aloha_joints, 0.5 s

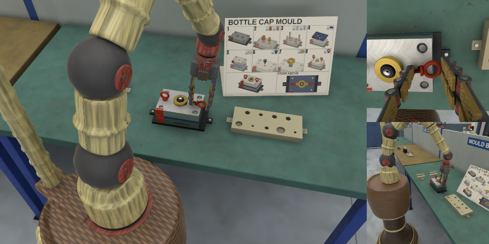R joints -6 14 30 102 5 40 159, 512 67 962, -10 4 -99, 40 -91 -8, 48. Torso joints 273. Base. Camera -203 -402 1807, 53 40 -75, 59 -81 -2
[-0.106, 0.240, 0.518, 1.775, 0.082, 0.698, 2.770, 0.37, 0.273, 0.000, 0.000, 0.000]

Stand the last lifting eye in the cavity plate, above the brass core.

[-0.107, 0.242, 0.518, 1.774, 0.082, 0.698, 2.780, 0.48, 0.273, 0.000, 0.000, 0.000]
